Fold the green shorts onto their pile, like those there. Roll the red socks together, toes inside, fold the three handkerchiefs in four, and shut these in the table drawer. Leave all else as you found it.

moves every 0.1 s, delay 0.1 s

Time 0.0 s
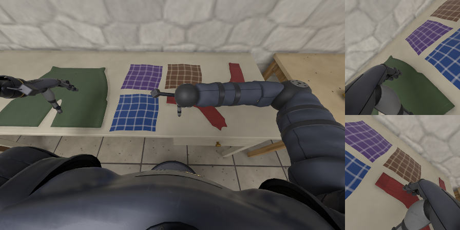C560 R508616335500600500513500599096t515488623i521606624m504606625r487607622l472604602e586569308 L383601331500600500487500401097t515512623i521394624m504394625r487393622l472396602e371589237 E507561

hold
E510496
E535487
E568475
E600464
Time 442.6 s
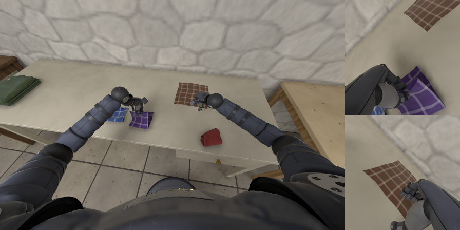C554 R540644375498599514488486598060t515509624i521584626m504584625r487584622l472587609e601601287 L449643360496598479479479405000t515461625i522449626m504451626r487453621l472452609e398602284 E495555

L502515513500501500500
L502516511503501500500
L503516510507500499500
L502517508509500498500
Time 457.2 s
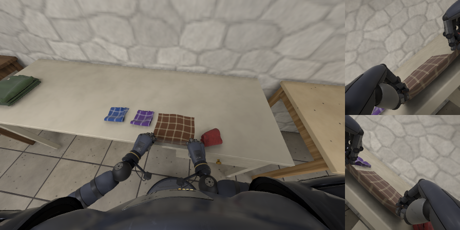C554 R519649311491581558487441580000t515539624i522551626m504549625r487547621l472548610e606612246 L472649319526581552464559428000t515461625i521449626m504451625r487453622l472451609e386611230 E495555

R502487516495500499500i499494498 L503488515495501503500m500503499
R502489516495500499500m501498499 L502489516495501502500
R503490517495500499500 L502490517495500502500
R503491517495500499500t501509497 L503491517495500502500i500509497
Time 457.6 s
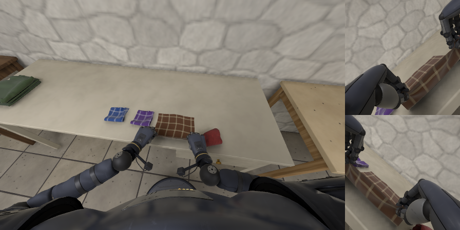C554 R520644318492585551487448584000t515539624i521550626m504549625r487547621l472548610e607612251 L474644325524586546461552424000t514460625i520449626m504451625r487453622l472451609e384609244 E495555

R503492518494500499500 L503492518495500503500t502487496
R502493519494500499500 L503493519495500503500
R502494520494500499500t501510497m500497499 L503494519495500502500
R503495519494500499500e500496521 L503495519495500502500t501487495m500504498
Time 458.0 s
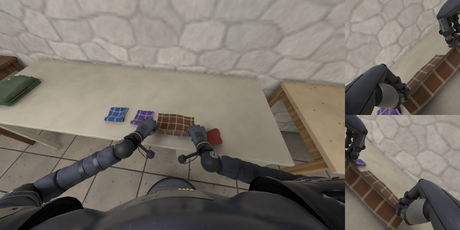C554 R521640326493590544486456589000t515539624i521550626m504549625r487547621l472548610e606611259 L475641333520590539459544420000t515460625i522449626m504451625r487453622l472451609e385607255 E495555

R503497519494500499500i499494498e500495521 L503497519494500503500
R503499520494500499500t501511496i499493497 L503498520494500503500i498509496
R503500520494500499500 L503500520494500503500
R503502519494500499500 L503502519495500503500i499509497
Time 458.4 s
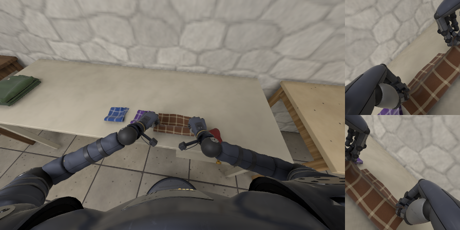C554 R523639334494594535485465592000t515539624i521551626m504549625r487547621l472548610e606609267 L476639341516594532458535417000t515461625i521450625m503452625r487453622l472451609e388605267 E495555

R503503519494500499500t501512496i500492497 L502504519495500503500e508493523
R503505519494500498500 L502505519494500503500
R502506519494500499500 L502505519494500503500
R502507518494500499500 L503506518494500503500
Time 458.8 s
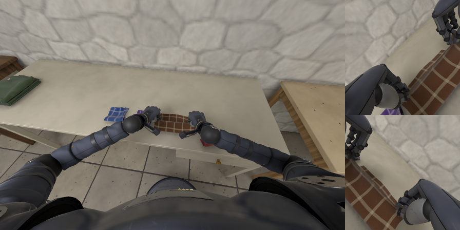C554 R524642342496596526485474595000t516540624i522551626m504549626r487547621l472548610e604608273 L477642349512597523456526414000t515460625i522450626m503452625r487453622l472451609e392603276 E495555

R503508517494500499500 L503508517495500503500
R502510516494500499500 L503510516495500502500
R502512515494500499500 L502512515495500502500
R502513514495500499500i498492497 L502513514496500502500
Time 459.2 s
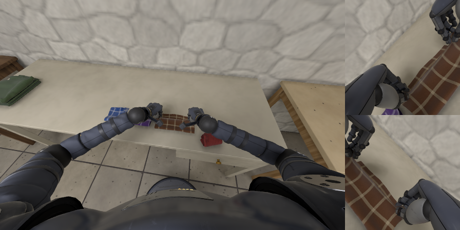C554 R525645348497598518484482597000t516540624i522551626m504549626r487547621l472548610e602607277 L478645355508598516455518412000t515460625i522450626m503452625r487453622l472451609e396602282 E495555

R502514512495500499500 L502515512496500502500
R502516510496500499500 L501515511496500503500
R502517509496500499500 L501516509496500502500
R501516507497500499500e496500506 L501516506497499502500
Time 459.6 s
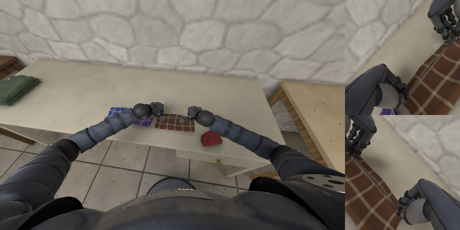C554 R526652354498600510484490598000t515540624i521551626m504549626r487547621l472548610e599608281 L479652361504600509454510411000t515460624i522449626m503452625r487453622l472451609e402602287 E495555

R500510504498500500500 L500510504
hold
L499500500500500500500
R501499499
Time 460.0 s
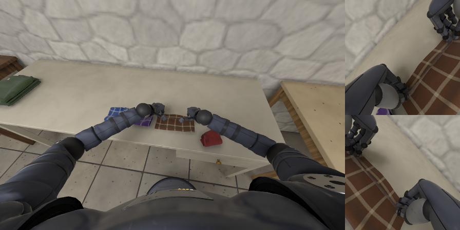C554 R526656355499600507484493598000t515540624i521551626m504549626r487547621l472548610e598607282 L479656362503600507455507411000t515460624i522449626m503452625r487453622l472451609e404602288 E495555

hold
L500500500
R501501500502500500500 L500501500502500499500
R501503499505500500500 L500503500504500498500
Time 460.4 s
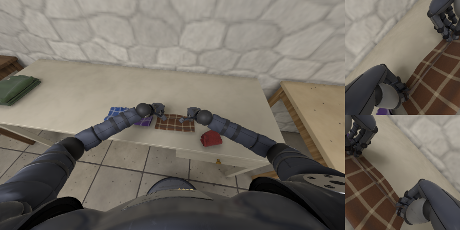C554 R526656355498600507484493598000t515540624i521551626m504549626r487547621l472548610e598607282 L480656362503600507455508411000t515460624i522449626m503452625r487453622l472451609e403603287 E495555

R501505498506500501500 L499504500506500497500
R501505498507500501500 L499505500506500497500
R502505498507500501500 L499505500506500497500
R501504499506500501500m500497498l500501500 L499505500505500498500
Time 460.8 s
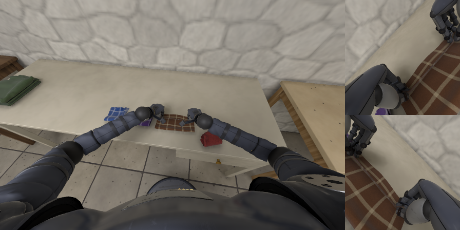C554 R526658355497599517484483597000t515540624i521551626m504549626r487547621l472548610e599609277 L480658363508599515456517412000t515460625i522449626m503452625r487453622l472451609e402606283 E495555

Rt500508497i499495498m500499499r500502500l500503500 L499502501503500499500t501490497i499505498m501500499r500498500l500497500
R500501502501500500500t500502499i500500499m500504499r500506500l500505500 L500501502502500499500t500496499i499499500m501496500r500495500l500495500
R500500503502500500500t500495500i500508500m500510500r500509500l500509500 L500501503502500499500t500505500i499492500m500490501r500491500l500490500
R500500503503500501500t500497500i500504499m500507500l500506500 L500500503502500499500t500503500i500494500m500494500r500493500l500494500
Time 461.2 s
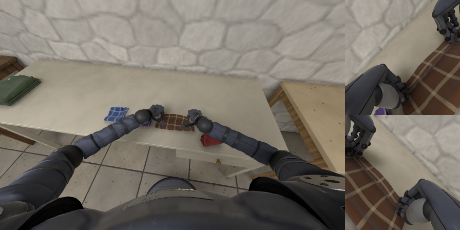C554 R527658356497598521484479596000t515540624i521553626m504551625r487551621l472552609e599610276 L480658364510598520456522413000t515459624i521447626m504449625r487449622l472448609e402607282 E495555

R499499502503500501500t500491500i500509499m500509500r500509500l500507500 L501500502503500499500t500509500i500490499m500491500r500492500l500493500
R499499501504500501500t500492501i500504500m500504500l500506500 L502500501504500498500t500506500i500497499m500497500r500496500l500495500
R499499501504500501500t499489501i500506501m500506501r500507500l500507500 L502499501503500498500t500511500i500495500m500493500r500492500l500493500
R500499501504500501500t500490501i500504501m500505501r500505500l500507500 L501499502503500498500t500510500i500497500m500496500r500495500l500494500
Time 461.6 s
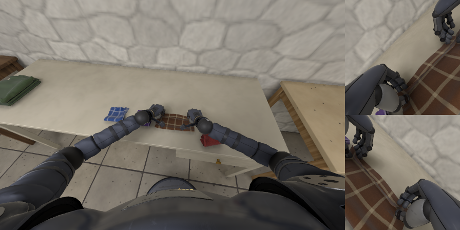C554 R526658357496596527485473595013t515533624i521561625m504561625r487561621l472562609e599611274 L480658365512596524457527414011t515465624i521439625m504440625r487441622l472439609e402608280 E495555

R500500502504500500500t500489500i500505500m500505500r500505500l500507500 L501499502504500498500t500512500i500495500m500494500r500494500l500493500
R500500502504500500500t500491500 L501499502504500498500t500510500i500496500m500496500r500496500
R500499504504500501500t500489500i500504500m500504500r500504500l500504500 L501498504504500498500t500511500i500495500m500495500r500495500l501495500
R500497507504500501500t500490500i500504500m500504500r500504500l500504500 L501497506504500498500t500509500i500496500m500496500r500495500l501496500
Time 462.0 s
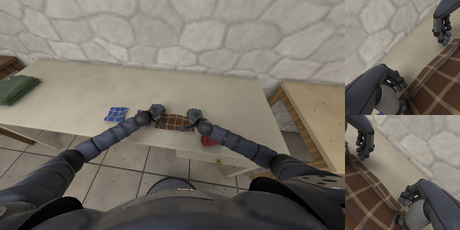C554 R526657357495595532485468594025t515526624i521566626m504566625r487566621l472569609e599611273 L481657366514595529457532415026t515475623i521434625m504434625r487434622l472432609e403609279 E495555

R501498510503500500500 L502498509t500507501i500497500r500497500l500497500
R502499511502500500500t499494501i500504500m500504500r500504500l501503500 L503499511501500499500t499505501i500497500m500497500r500497500l500497500
R501498511500500500500t499497501 L502498510500500500500e503494510
R501496509498500500500t499498501i500503500m500503500r500503500l500503500 L502496509498500501500i500497500m500497500r500497500l500497500
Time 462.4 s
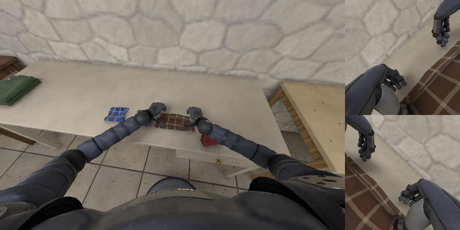C554 R527656362494593536485464592041t515516624i521571626m504571625r487572621l473573609e598611275 L482656370517593532458536417041t515484624i521429625m504429625r487429622l473427609e404609281 E495555

R500493507497500500500t499501500 L501493507498500501500t500499500
R500490504497500500500t500504500i500502500m500502500r500502500l500503500 L502490504498500501500t500496500i500497500m500497500r500497500l500497500
R499488502498500499500 L501488502498500501500t500496500
R500489501t500503500 L501488501t500497500m500499500r500499500
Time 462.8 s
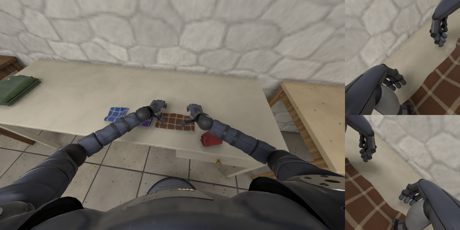C554 R527653364495595532485468593042t515517625i521574626m504574625r487574621l472577610e598610278 L482653372515595529458533415043t515483624i521426625m504426625r487425622l472424609e404606285 E495555

R500493501499500500500t500502500 L500494501499500501500
Lt500499500
hold
L500500499
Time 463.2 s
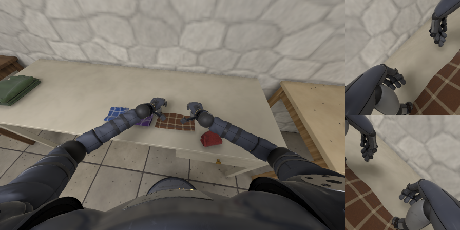C554 R527650364495595531485469594041t515519625i521574626m504574625r487575621l473577610e599609279 L482651372514595528457531415041t515481624i521425625m504425625r487425622l473423609e404605286 E495555

R501499499r500501500 L500499499500501500500t500502500i500498500m500498500r500498500l500498500
R508493498501500500500e509493500 L500497498499505501500
R516486497501501500500i500501500m500501500 L500494496498509502500t500504500i500496500m500496500r500496500l500496500
R520483496501501500500 L500492495497511502500
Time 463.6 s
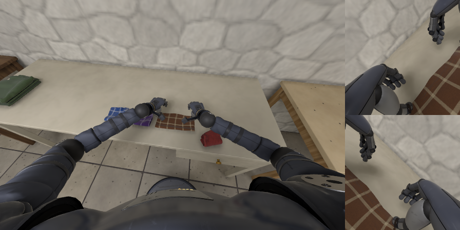C554 R530647364495595532485468594041t515519625i521575626m504575626r487576621l473577610e603606278 L482649371514596526451529418046t515483624i521423625m504423625r487422622l472420609e402601288 E495555

R521483495502501501500t500499500l500501500 L501493495497512502500t500504500i500497500m500497500r500496500l500496500
R522486494 L502494495497512502500t500504500i500497500m500497500r500496500l500497500
R523488493501501500500i500501500m500501500r500501500 L502494495497511502500i500497500m500497500l500497500
R524490492502501500500t500499500 L502495495497511502500t500504500i500496500m500496500r500496500l500496500
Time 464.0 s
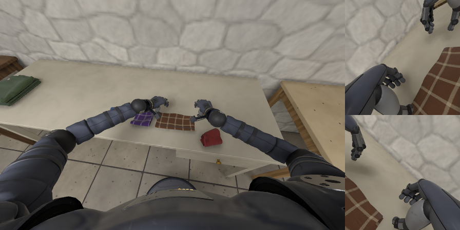C554 R540641361495594534487466593042t515518625i521575626m504576626r487576621l473578610e611600274 L483647369515597519436524427054t515488624i521419625m504419625r487418622l472416609e398592293 E495555

R524491491503501500500t500499500m500501500r500501500l500501500 L503496495497511502500
R524492490503501500500t500499500 L504496495498511502500t500504500i500495500m500495500r500496500
R524493489503501500500t500499500i500501500m500501500r500501500l500502500 L504497494498512502500t500503500l500498500
R523494488502501501500t500499500 L504498494497512502500t500505500i500495500m500495500r500496500l500496499e502483511
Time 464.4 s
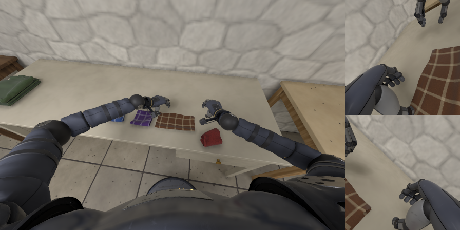C554 R550637357496592538488462592044t515517625i521576626m504577626r487577621l473579610e619593266 L484645366514598513424519438064t515492624i521414625m504414625r487413622l472412609e398585297 E495555

R523494487502501501500t500498500i500502500m500501500r500502500 L505498494497511502500e504485511
R523495486503501500500 L505499494498511503500t500505500i500496500m500496500r500496500l500497499e505491508
R522496485503501500500m500501500l500501500 L506501493498512503500m500497500r500496500l500497499
R522496484502501500500e515472487 L507500493499512502500t500504500i500496500m500496500r500496500l500496498
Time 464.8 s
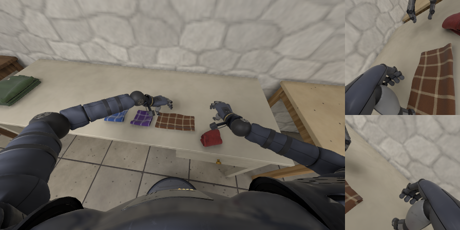C554 R560635351495591542490458590047t515516625i521578626m504578626r487579621l472580610e626584259 L486645364512599507414514452074t515497624i521409625m504409625r487409622l472408608e400581301 E495555

R521496484502501500500t500499500m500501500e514470489 L509501493499512502500t500504500i500496500m500496500r500496500l500496498
R521497484502501500500 L509501493499511502500t500504500i500496500m500496500r500496500l500496498
R521498483502501501500t500499500i500501500m500501500r500501500l500501500 L510501493499511502500t500504500i500497500m500496500r500496500l500495498
R522499482502501500500 L512502492500512502500t500503500i500497500r500497500l499494498
